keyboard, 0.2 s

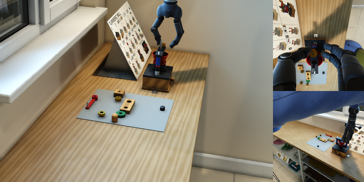R 173 625 1884, 0 100 0, 96 0 -28, 39, tips 0 -35 178, 15 26 178, -15 26 178. Base. Camera 814, 2 42 91, 100 -6 0

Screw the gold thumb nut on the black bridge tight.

> a27 r1 w16 x11 thumb 0 3 -1
